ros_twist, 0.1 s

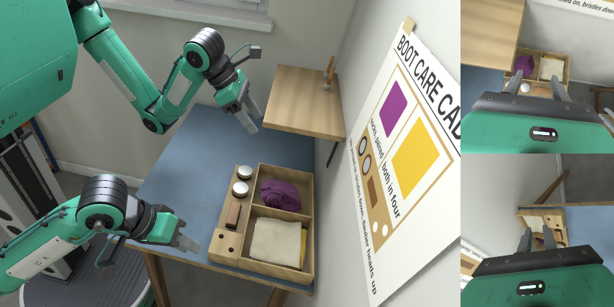R 551 -170 204, 59 23 -78, -81 17 -56, 24. L 625 126 343, 64 1 -77, 0 -100 -1, 60. Base. Camera 667 -444 731, -12 74 -66, 97 23 7

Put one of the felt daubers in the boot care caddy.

right_twist: {linear: {x: 0.000, y: 0.000, z: 0.000}, angular: {x: 0.00, y: 0.00, z: 0.00}}
right_gripper: {position: 0.024}
left_twist: {linear: {x: 0.057, y: 0.140, z: 0.082}, angular: {x: -0.04, y: -0.19, z: 0.13}}
left_gripper: {position: 0.053}
cmd_vel: {linear: {x: 0.000, y: 0.000}, angular: {z: 0.00}}
